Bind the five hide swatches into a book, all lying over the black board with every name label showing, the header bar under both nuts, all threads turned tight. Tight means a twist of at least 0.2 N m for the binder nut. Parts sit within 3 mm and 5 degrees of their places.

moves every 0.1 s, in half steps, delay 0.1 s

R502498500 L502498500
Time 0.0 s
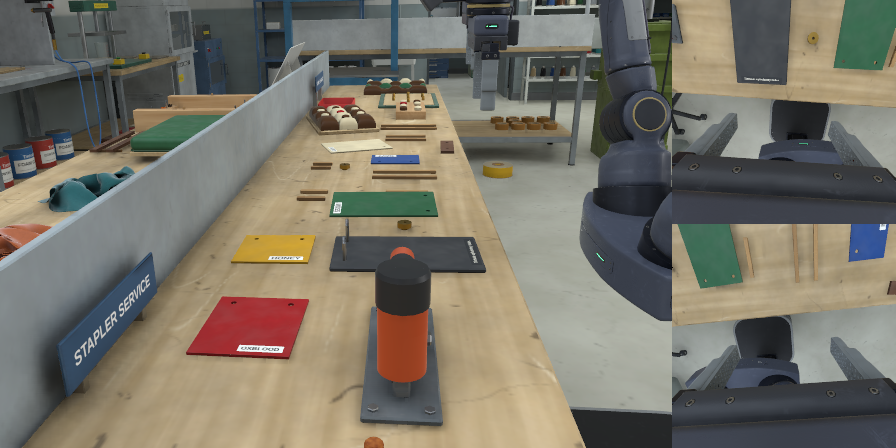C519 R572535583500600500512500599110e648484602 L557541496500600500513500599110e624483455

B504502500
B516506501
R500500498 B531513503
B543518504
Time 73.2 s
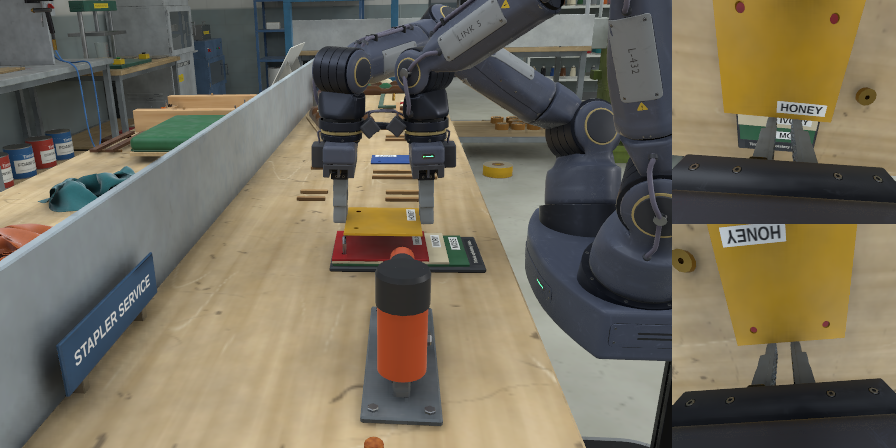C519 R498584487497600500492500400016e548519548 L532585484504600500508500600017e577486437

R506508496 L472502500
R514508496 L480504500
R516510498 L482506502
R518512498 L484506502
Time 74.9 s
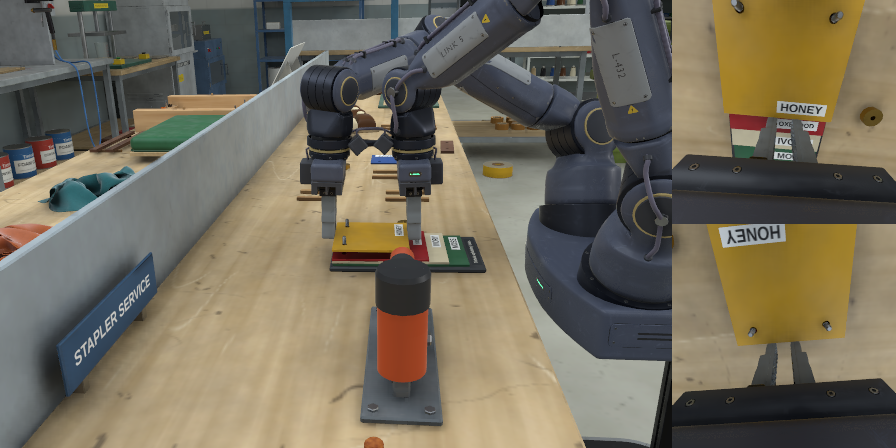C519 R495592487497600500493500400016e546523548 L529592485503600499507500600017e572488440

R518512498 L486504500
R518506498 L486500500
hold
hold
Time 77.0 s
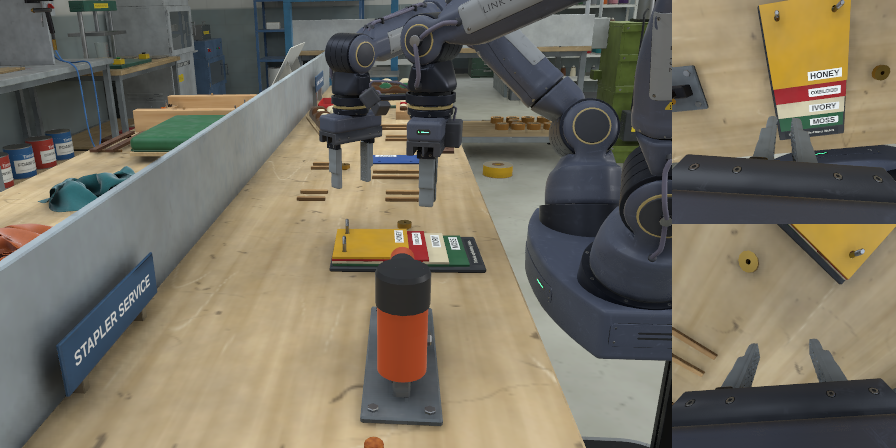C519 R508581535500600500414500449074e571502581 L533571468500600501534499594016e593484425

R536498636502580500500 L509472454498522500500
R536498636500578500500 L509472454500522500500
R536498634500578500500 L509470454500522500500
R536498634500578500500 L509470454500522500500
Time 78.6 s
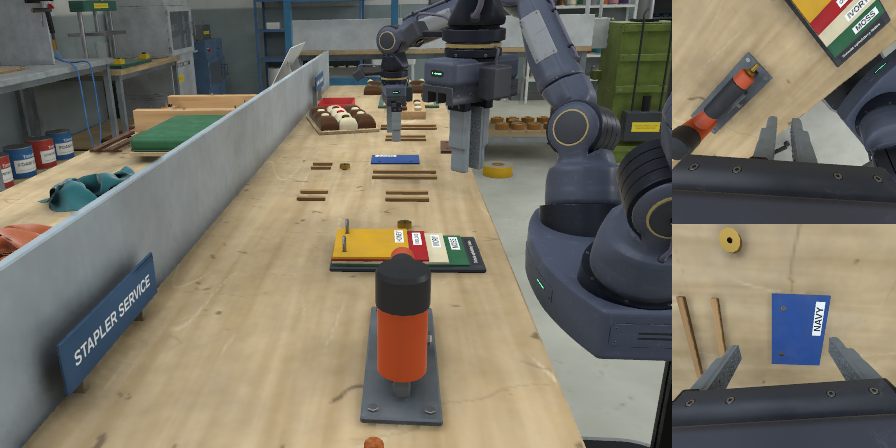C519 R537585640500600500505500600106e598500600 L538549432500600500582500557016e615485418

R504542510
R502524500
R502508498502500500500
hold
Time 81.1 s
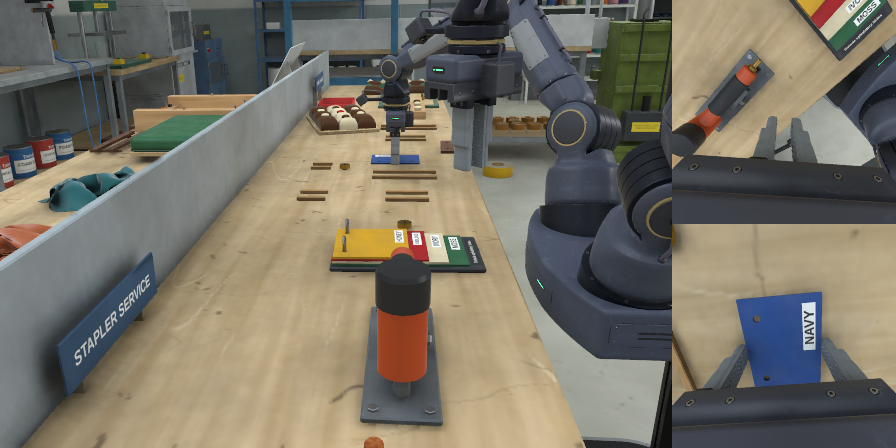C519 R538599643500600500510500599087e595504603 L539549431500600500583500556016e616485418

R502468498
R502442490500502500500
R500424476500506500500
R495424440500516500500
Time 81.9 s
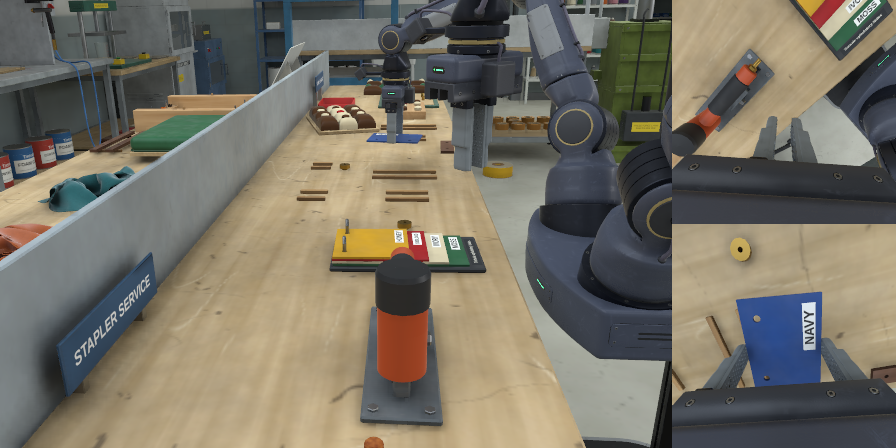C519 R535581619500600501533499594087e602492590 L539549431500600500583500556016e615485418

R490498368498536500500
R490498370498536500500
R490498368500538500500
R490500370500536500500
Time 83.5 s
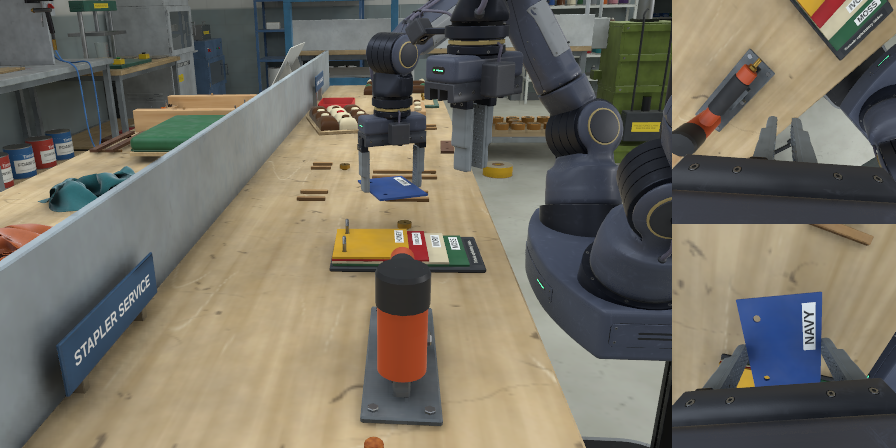C519 R523581512500600500598500520087e577491558 L539549430500600500583500556016e616485418

R490500374500536500500
R491502392500530500500e467524424
R495504408498526502500e473524436
R495510438498518502500
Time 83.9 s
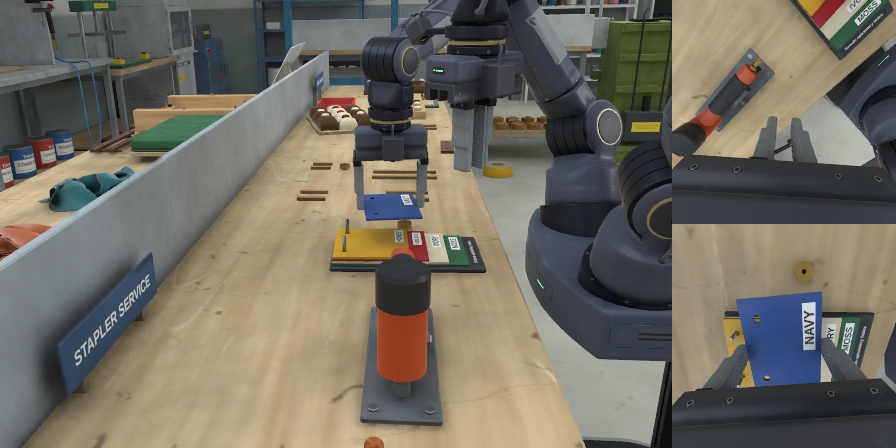C519 R520582489500600501600500497087e570495542 L538549430500600500583500556016e616485418

R499514462498512502500
R500510486
R502504498500502500500
hold
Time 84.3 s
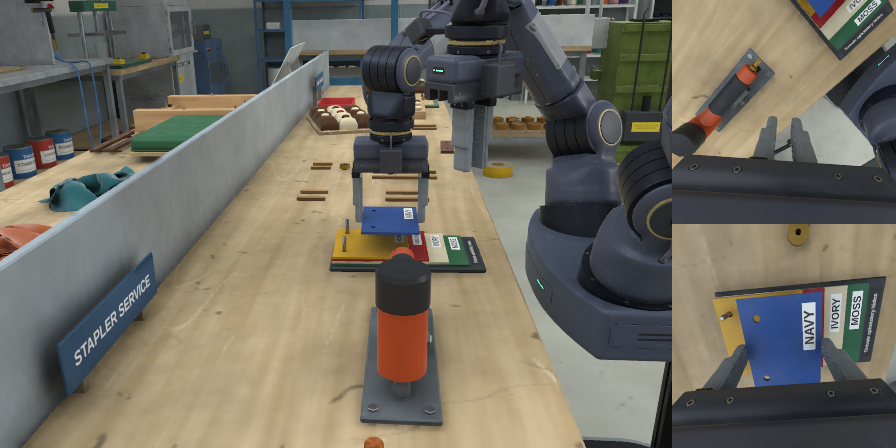C519 R520584483500600500600500492087e568497538 L539549430500600500583500556016e616485418

R502498502
R498498502
R480500502
R460502505498500498500
R452502507
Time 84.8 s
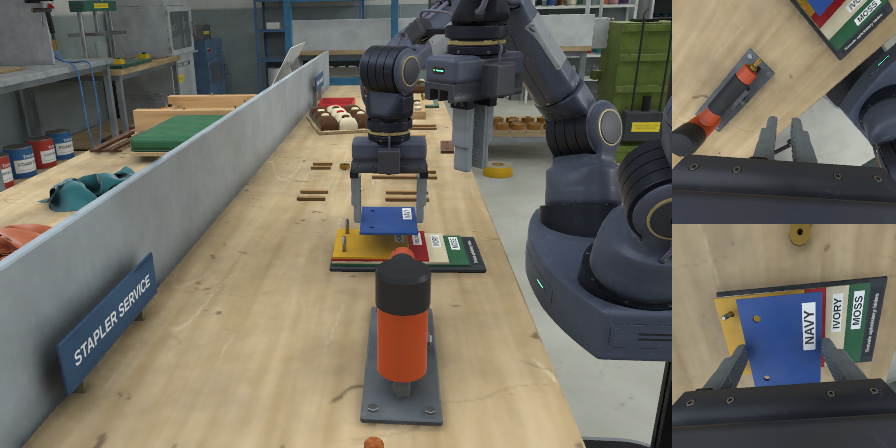C519 R517584483500600500600500492087e566499537 L539549430500600500583500556016e616485418

R456502507
R472504502500500500500
R486506502
R496506502
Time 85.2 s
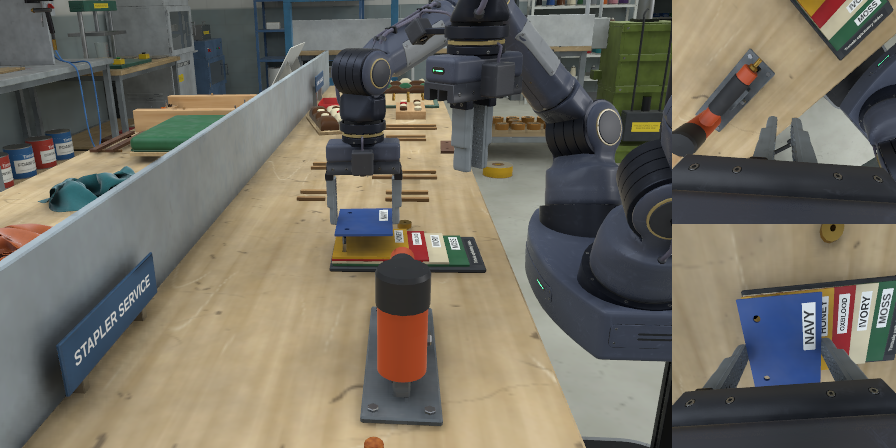C519 R509586484502600500600498492087e562503536 L538549430500600500583500556016e616485418

R500506502
R502508502
R502510502
hold
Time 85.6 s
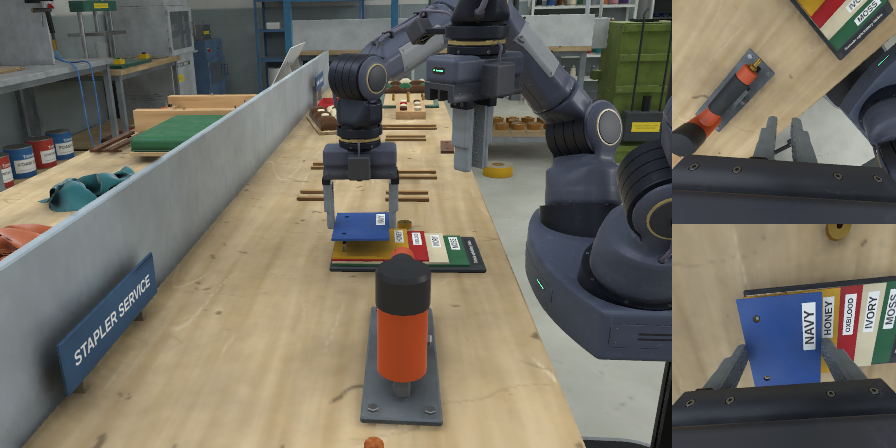C519 R508587484501600500600499492087e562503536 L539549430500600500583500556016e616485418

hold
R502498500
hold
hold
R502498502
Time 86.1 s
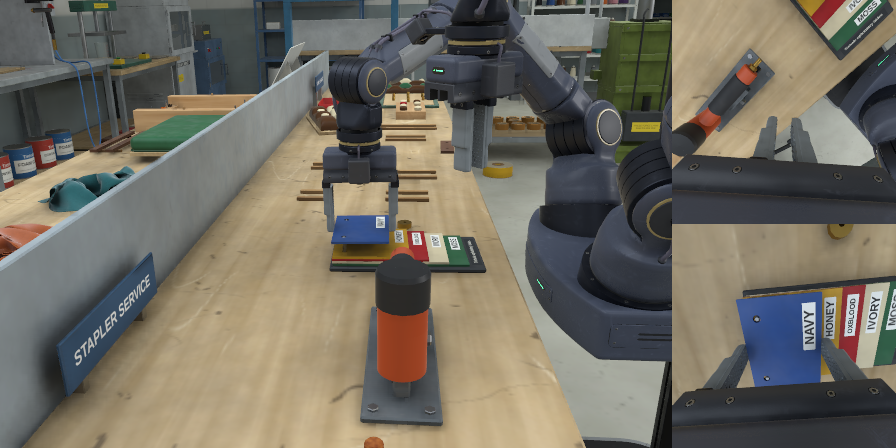C519 R508588484501600500600499492087e562504536 L539549430500600500583500556016e616485418

R502498504
R502498506
hold
hold
R502502502500500498500
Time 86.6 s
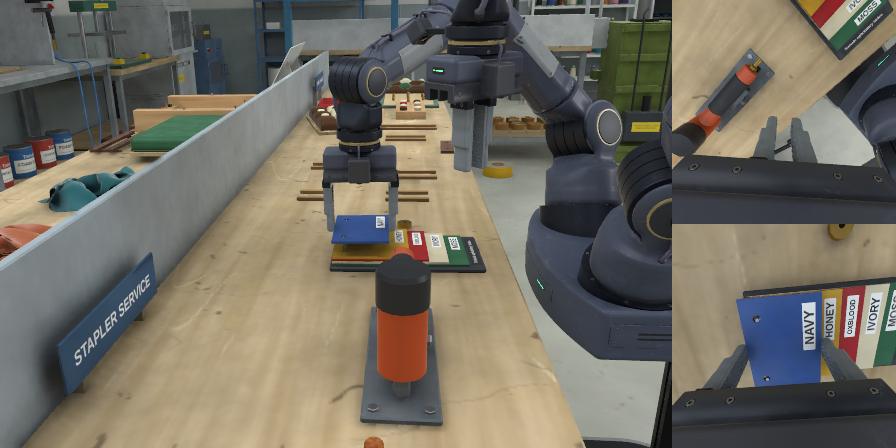C519 R509588485501600499600499492087e562503536 L539549430500600500583500556016e616485418

R502508502
R502518502
R504524502
R504522502
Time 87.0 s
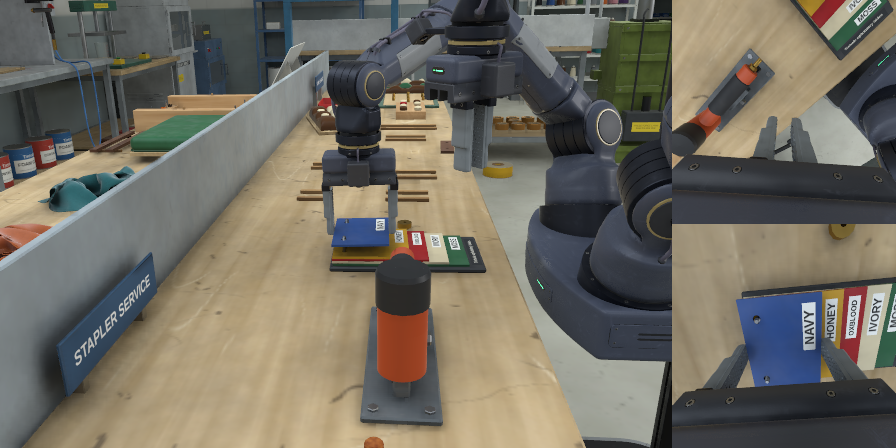C519 R508590485502600499600498492087e561504536 L539549430500600500583500556016e616485418

R504522502
R504520502
hold
hold
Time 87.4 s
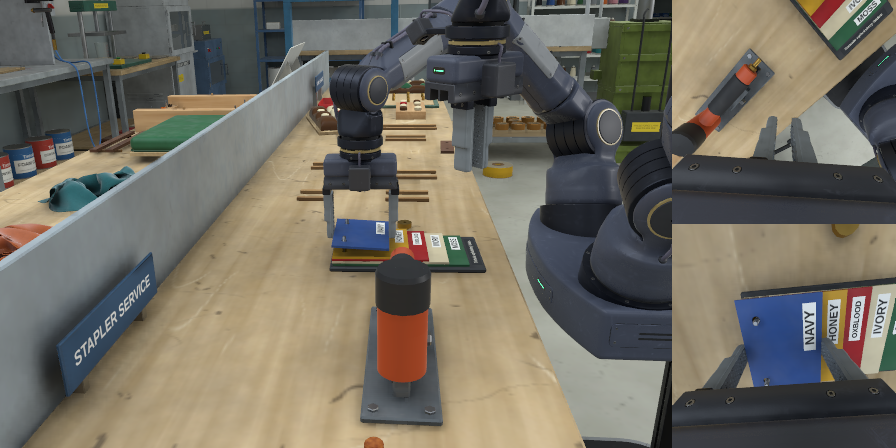C519 R508591485501600499600499492087e561504535 L539549430500600500583500556016e615485418

hold
R504506502500500492500
R504498502500500490500
R502490502500500488500
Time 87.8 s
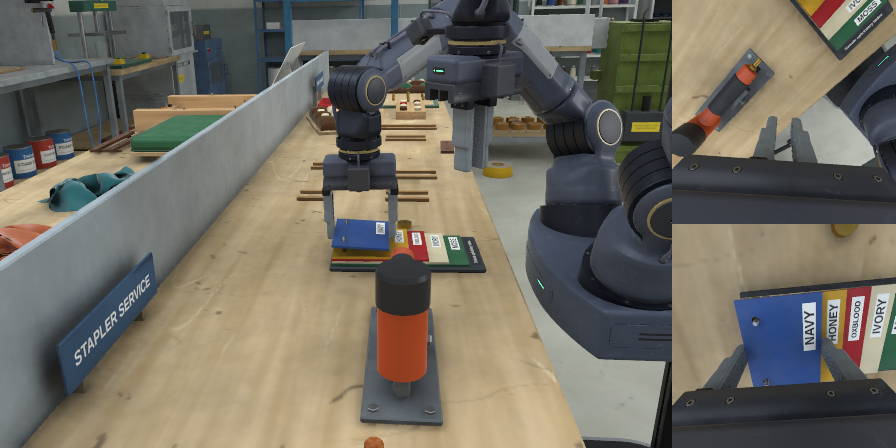C519 R509591485504600499600496492087e560505535 L538549430500600500583500556016e615485418

R502484504498500490500
R502484504
hold
hold
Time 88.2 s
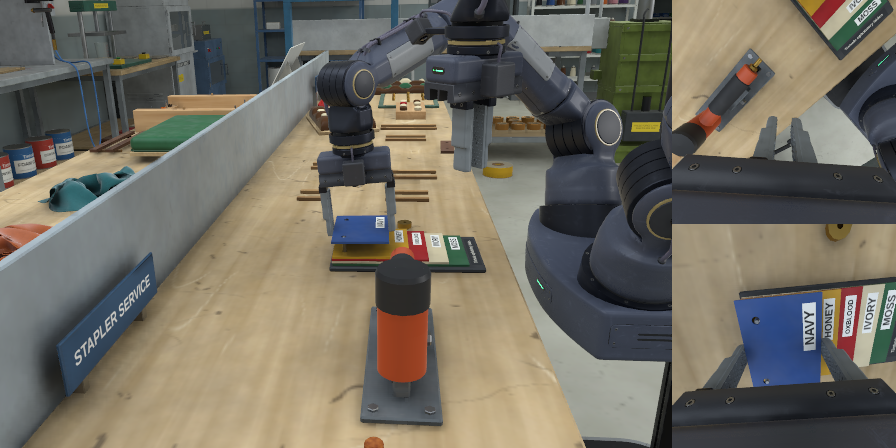C519 R509589485509600498599491492087e559506536 L539549430500600500583500556016e616485418

R502498502
hold
R502502500502500500500
R504506500502502498500
R502510500
R500510502
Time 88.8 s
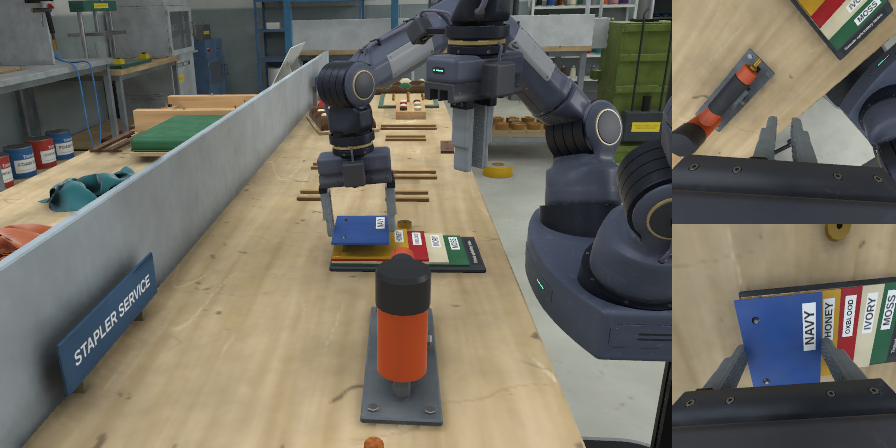C519 R509590485510600499599490491087e559507535 L539549430500600500583500556016e616485418

R500506500
R502502500
R504502500
hold
hold
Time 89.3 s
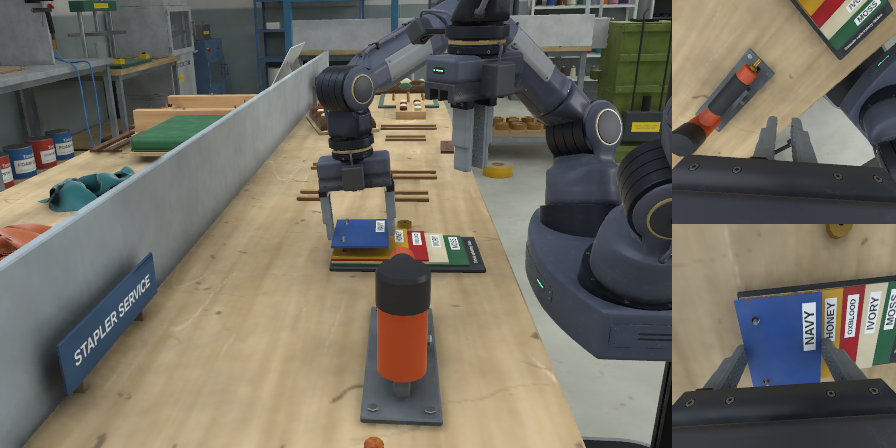C519 R509591484509600498599491491087e558507535 L539549430500600500583500556016e616485418

R506504502
hold
R504504504
hold
R500498502
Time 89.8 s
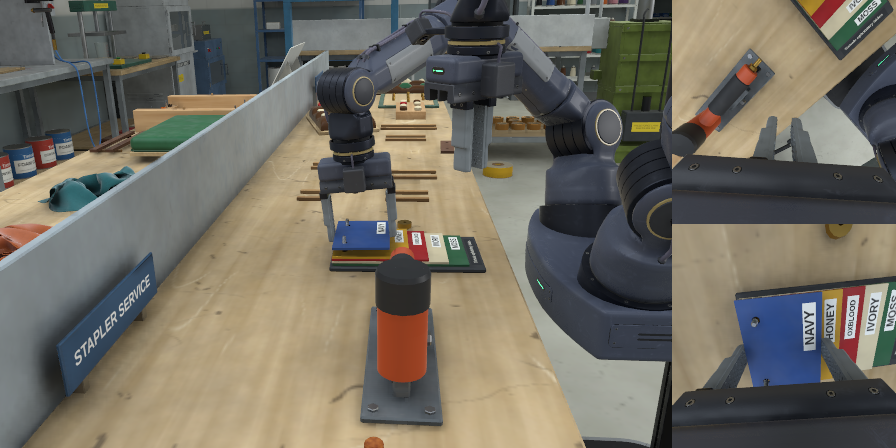C519 R509592485510600499599490491087e558507535 L538549430500600500583500556016e616485418

hold
R500500500
R502502500
hold
R504500502
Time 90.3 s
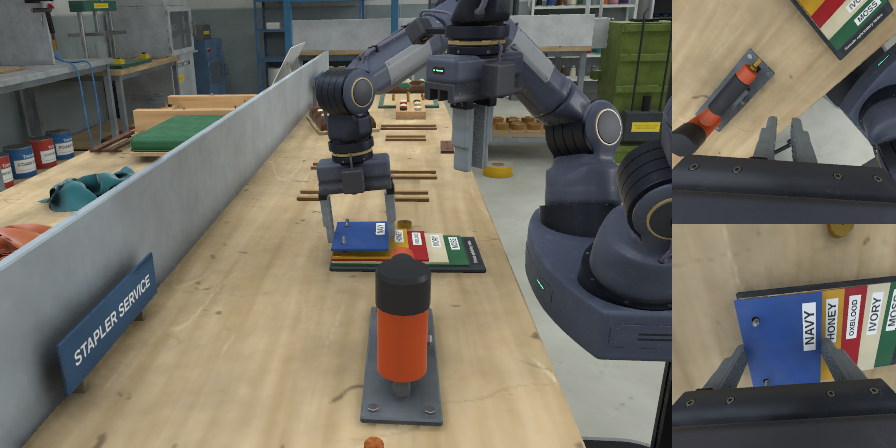C519 R509592484510600499599490491087e558507535 L538549430500600500583500556016e616485418

hold
hold
R502502502
R500504502
R500508502
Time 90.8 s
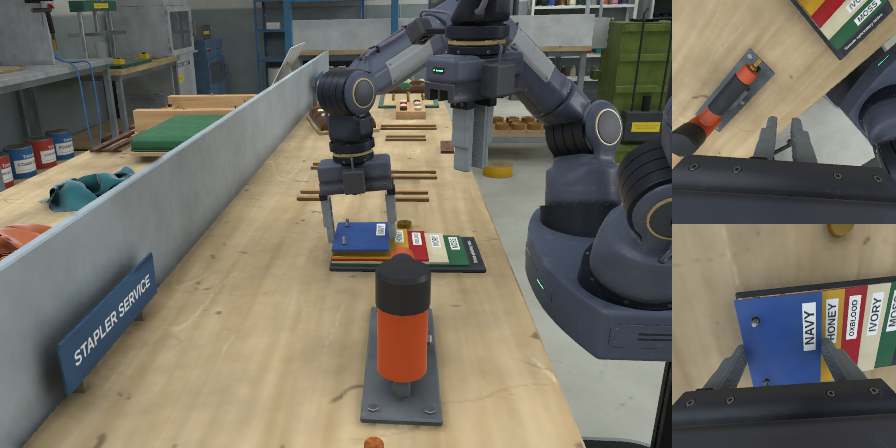C519 R509592485509600499599491491087e558507535 L539549430500600500583500556016e616485418

R500512502
hold
hold
hold
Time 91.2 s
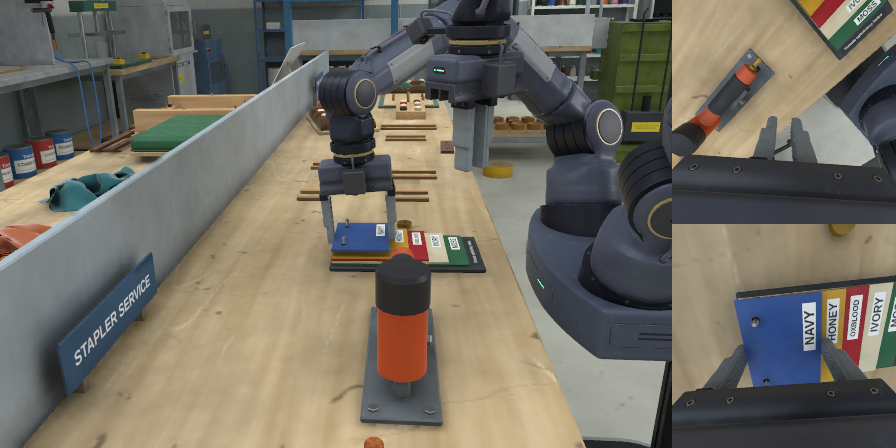C519 R509592484508600499599492491087e558507535 L539549430500600500583500556016e615485418

R504508502500500506500
R504506502502500512517
R504504502502500510500
hold
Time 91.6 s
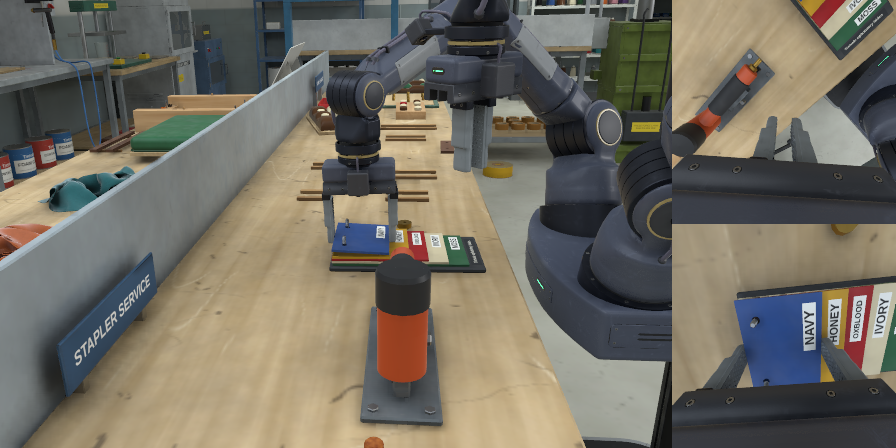C519 R509593484502600500600498491090e561505534 L538549430500600500583500556016e615485418

R504500502
hold
hold
R502492502
R504470508e504492514
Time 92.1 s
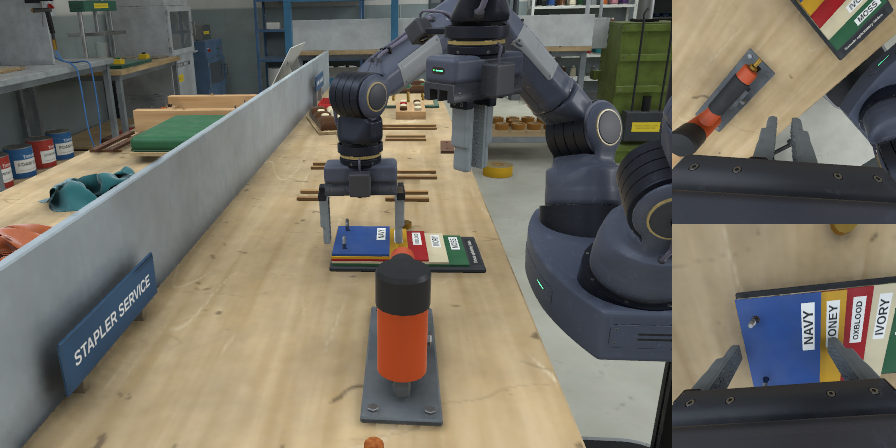C519 R509593484502600500600498491104e561505534 L538549430500600500583500556016e616485418

R508446520
R519440558
R533454596500500500460
R542474621500502500460
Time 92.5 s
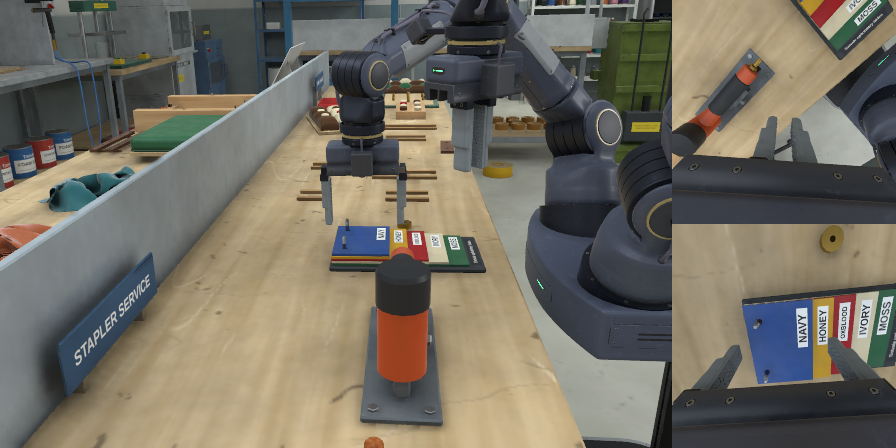C519 R511584492502600500600498491104e567498544 L539549430500600500583500556016e616485418

R544490629500502500460
R544498627500502500460
R544500627e559474581
R546498629
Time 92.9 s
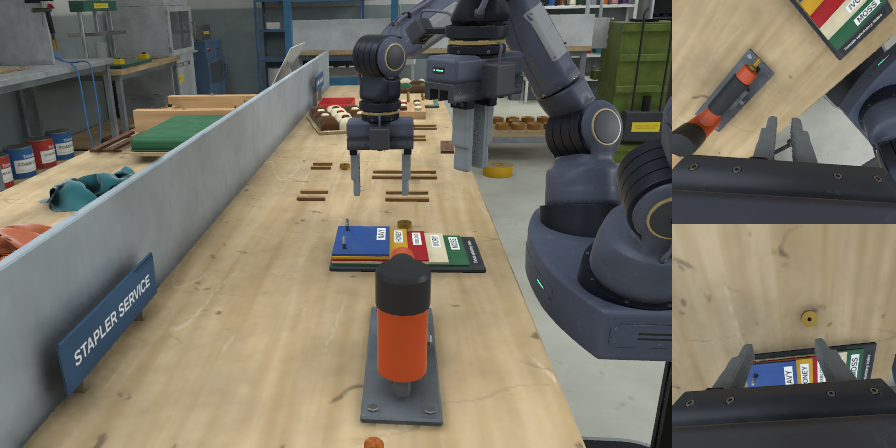C519 R521582517501600500599499489064e580490561 L539549430500600500583500556016e616485418

R546498629
R544498629502502500500
R544500625
R544500627500502500500
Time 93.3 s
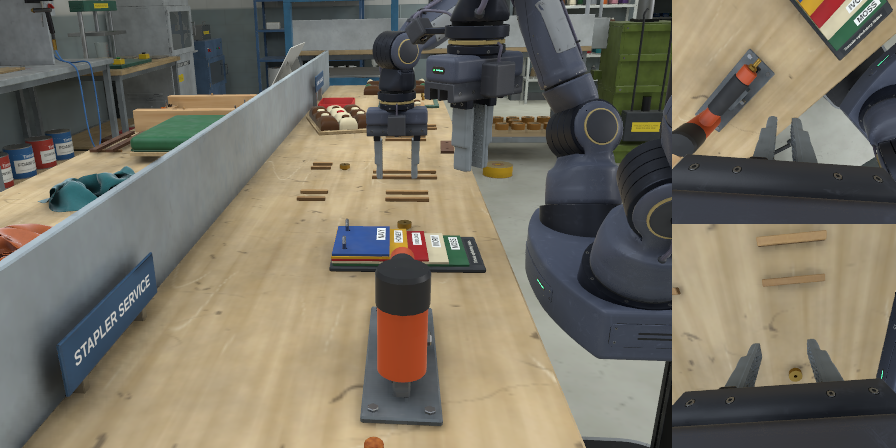C519 R530581544501600500599499489054e595486573 L539549430500600500583500556016e616485418

R544498627500502500500
R544498629
R544498627
R544500627502502500500
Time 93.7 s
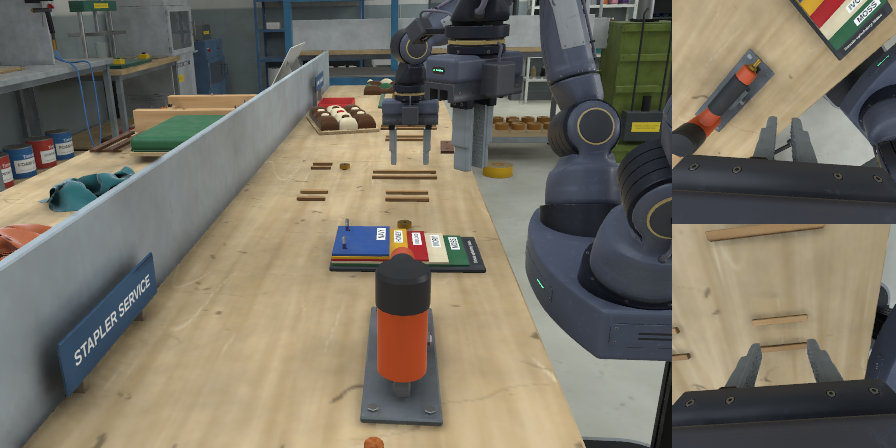C519 R540581570501600499599499488054e609485578 L539549430500600500583500556016e615485418

R544500627
R544498629
R544498627500502500500
R544498627
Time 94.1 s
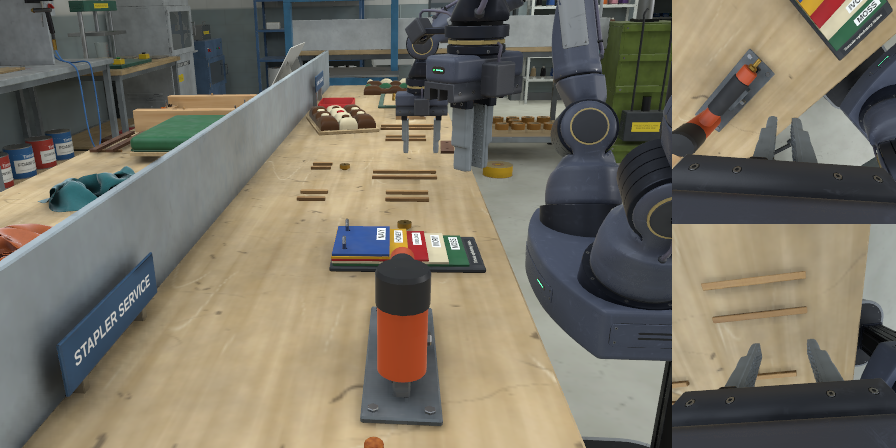C519 R549581596501600500599499487054e615485579 L539549431500600500583500556016e615485418

R544498629
R544498627
R544500625502502500500
R544500627
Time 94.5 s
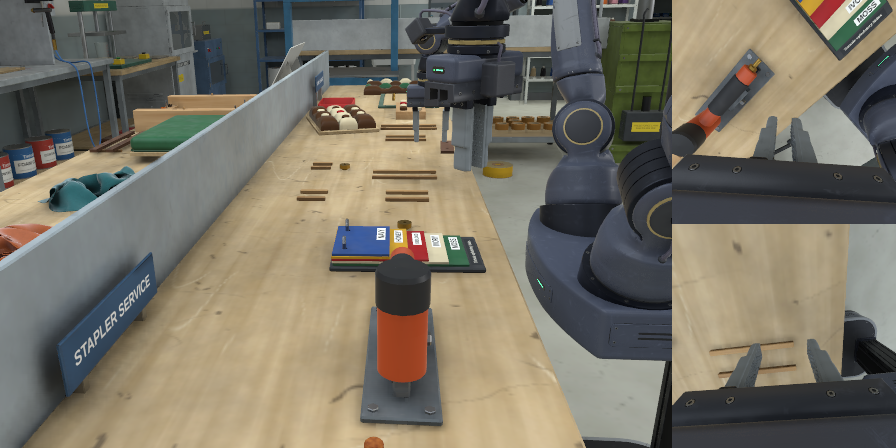C519 R558581622501600499599499486054e613486582 L539549431500600500583500556016e615485418

R544498627
R544498625
R544500625
R544502625502502502500
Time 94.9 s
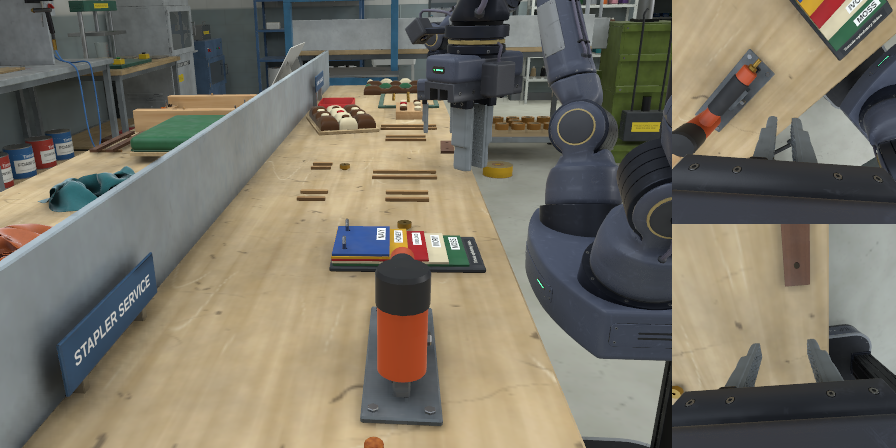C519 R568581648501600500599499485054e606491590 L539549431500600500583500556016e615485418

R542508621
R535524600
R525542572
R512546536
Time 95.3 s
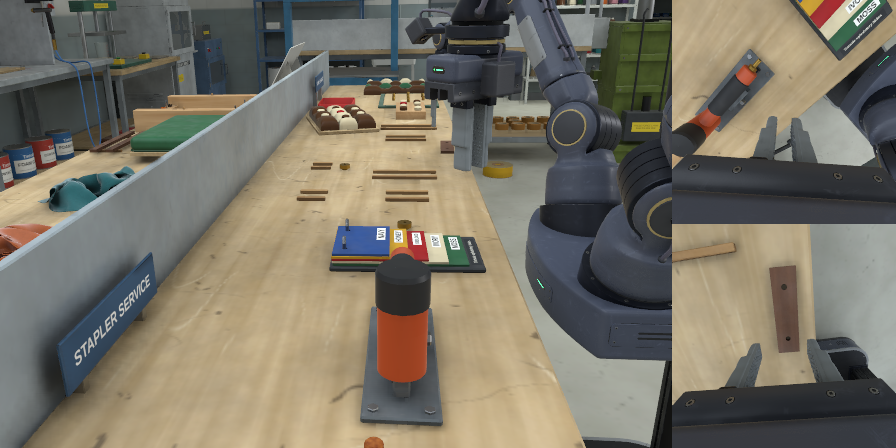C519 R576585671500600500599500484054e600501602 L539549431500600500583500556016e615485418

R504538512
R502522500
hold
hold
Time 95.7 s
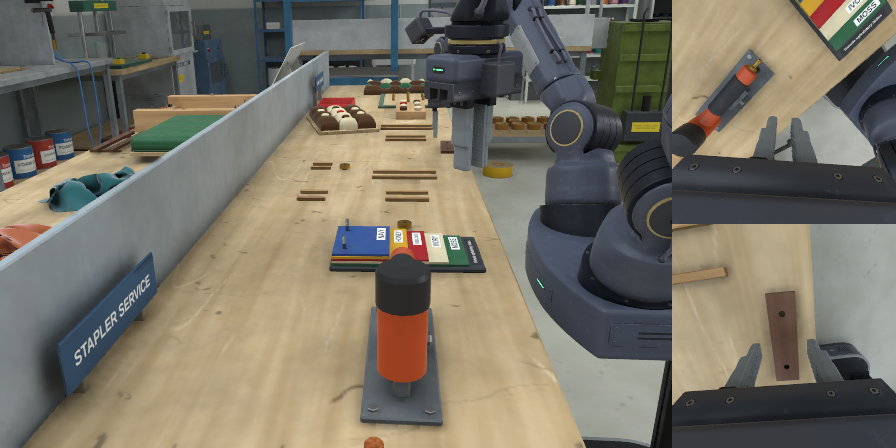C519 R577592674500600500599500484054e599504604 L539549431500600500583500556016e615485418

hold
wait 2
R502498496
R502498494
hold
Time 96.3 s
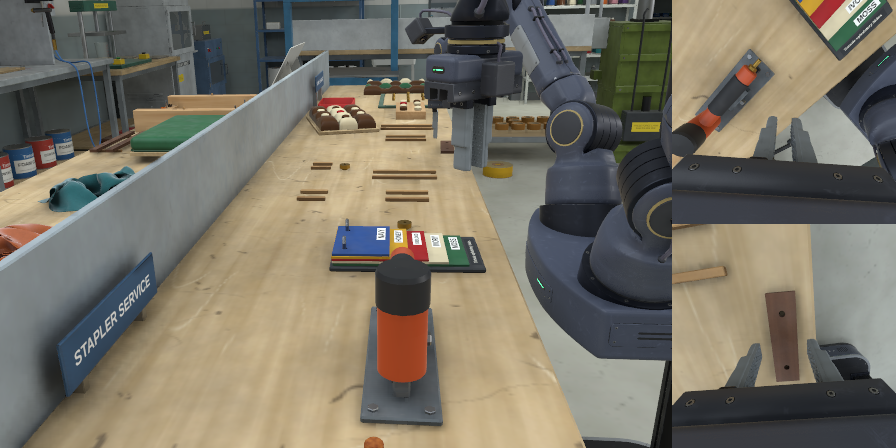C519 R577592674500600500599500484054e599503604 L539549431500600500583500556016e615485418

hold
hold
R500512500e504506508
R502526500
R502532498
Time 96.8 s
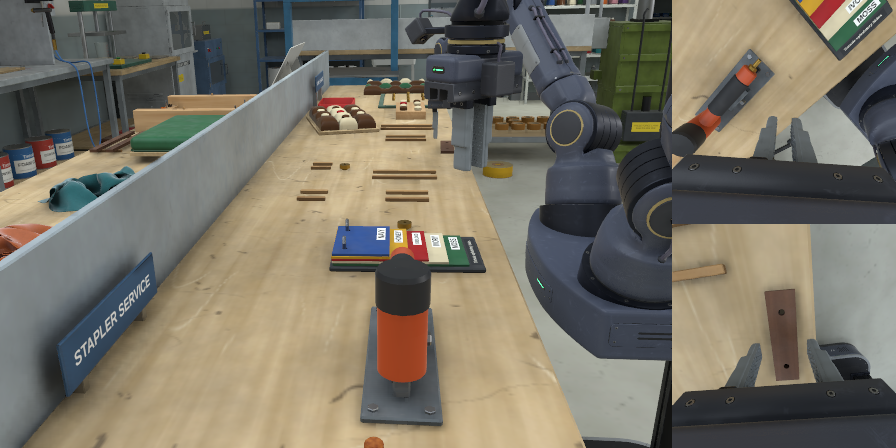C519 R577594673500600500599500484054e599504605 L539549431500600500583500556016e615485418

R502526498500500500472
R500516498
R502506498
hold
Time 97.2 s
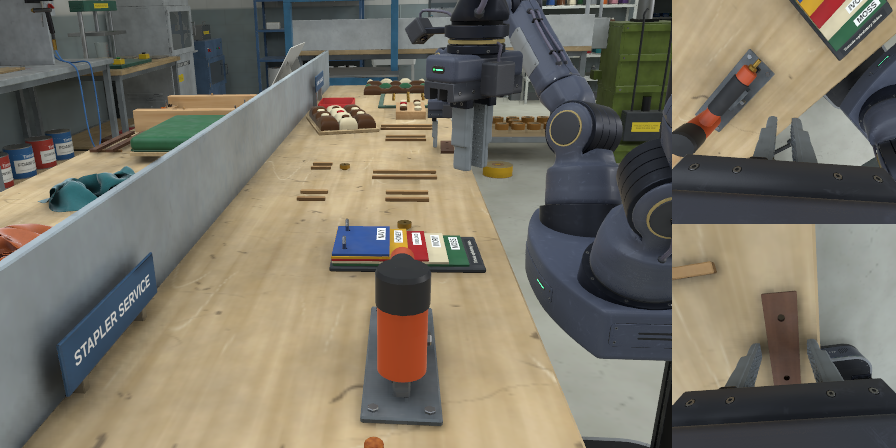C519 R577599673500600500599500484053e598505606 L539549431500600500583500556016e615485418

hold
hold
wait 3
R500486498
R500468498
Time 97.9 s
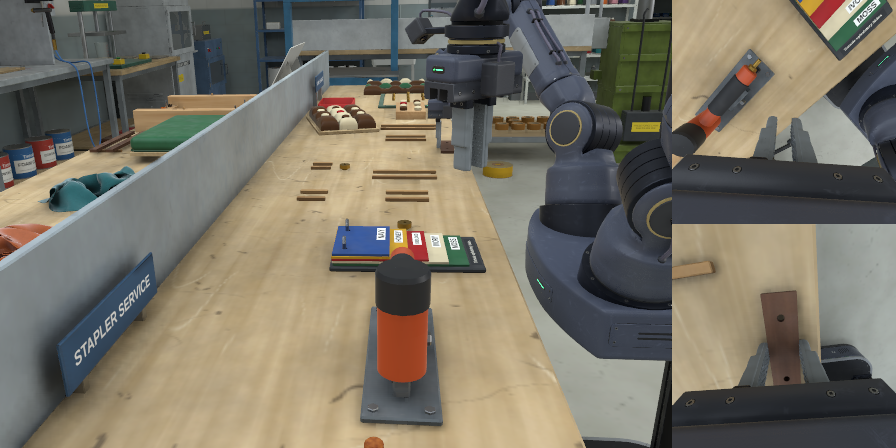C519 R577599673500600500599500484035e599505606 L539549431500600500583500556016e615485418

R500442492500498500500
R498424480498492500500
R485424446498474500500
R473440410500458500500
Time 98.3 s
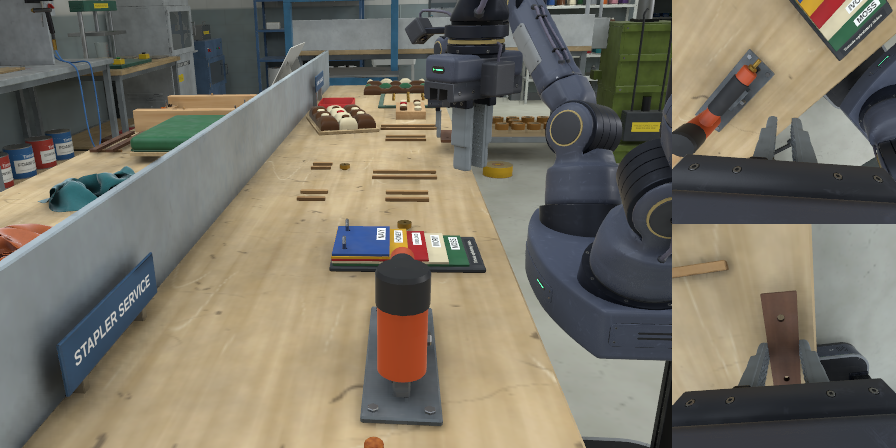C519 R576587671500600500599500488035e602499600 L539549431500600500583500556016e615485418

R464466382500446500500
R464488376500442500500
R462498374498440500500
R462500376498440500500
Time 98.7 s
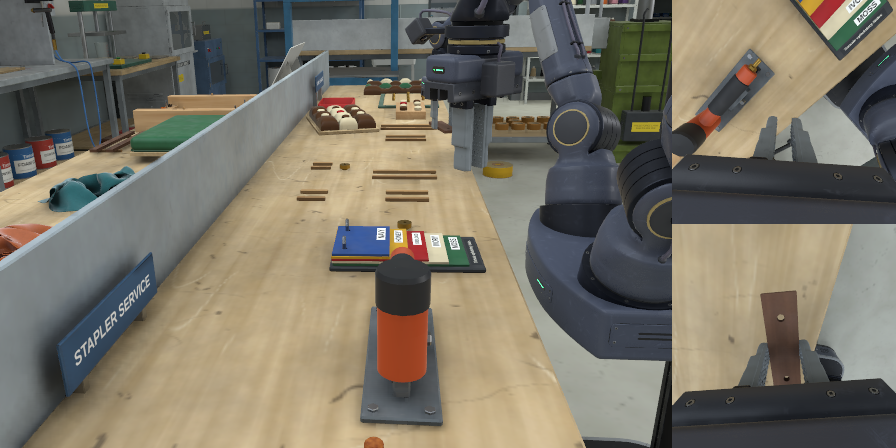C519 R568581648500600501597500526035e610489588 L539549431500600500583500556016e615485418

R460498375500438500500
R460498377500440500500
R460498375498440500500
R462500374498440500500
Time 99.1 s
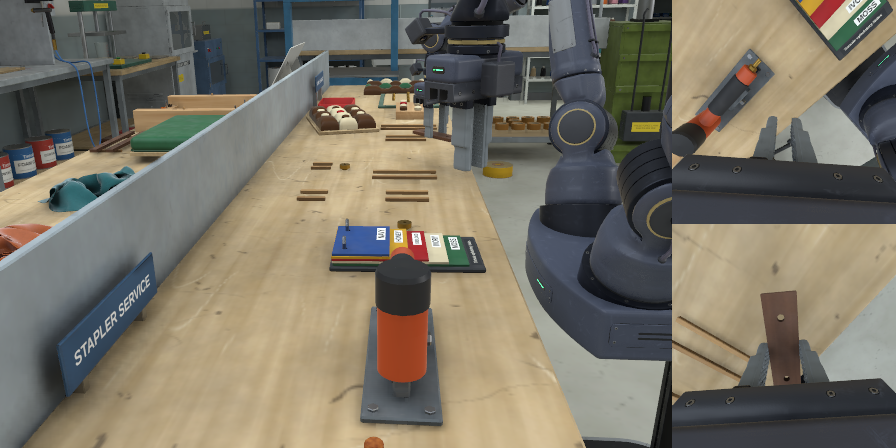C519 R559581622500600500576500565035e616486581 L539549431500600500583500556016e615485418

R462500376498440500500
R460498377500440500500
R460498375500440500500
R462498376498442500500
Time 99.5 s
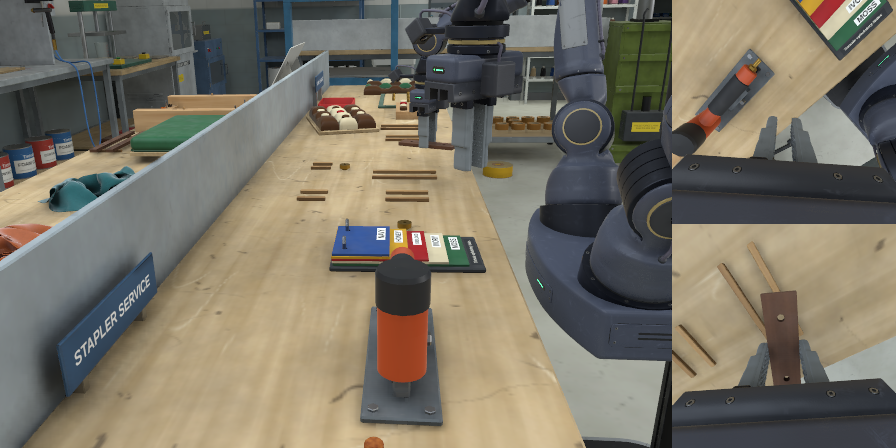C519 R550581597500600501542499591035e616485580 L539549431500600500583500556016e615485418

R460500375498440500500
R460500375498438500500
R460500375500438500500
R460498375500440502500
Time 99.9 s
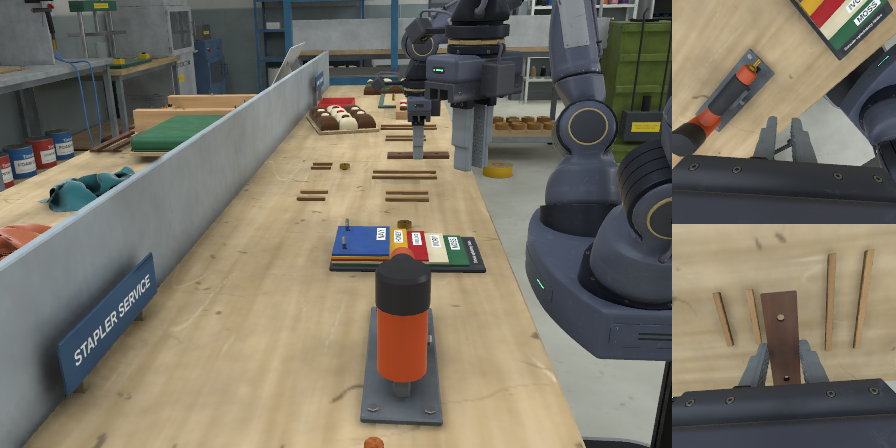C519 R541581571501600500499500600035e608486580 L539549431500600500583500556016e615485418

R462498376498442502500
R462498376498440500500
R462498378500440500500
R460498377500440500500
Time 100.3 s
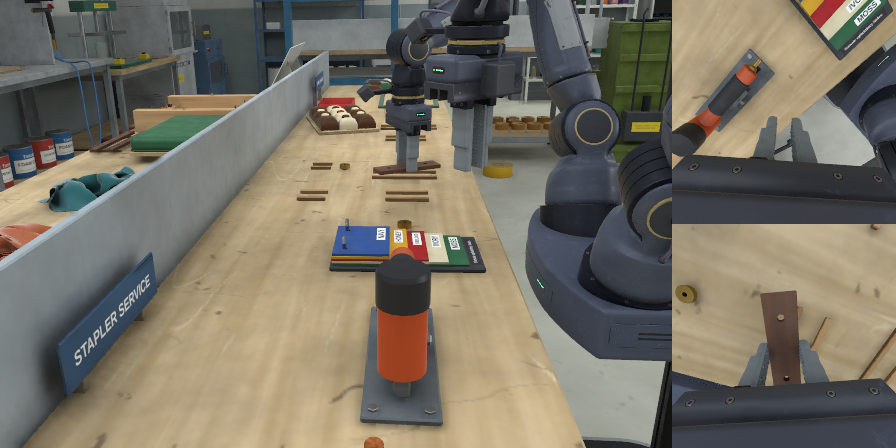C519 R532581546500600500458500591035e593488576 L539549430500600500583500556016e615485418

R462498374498440500500e414526465
R462500376498440500500e413532459
R462500378498440502500
R460498375500440502500
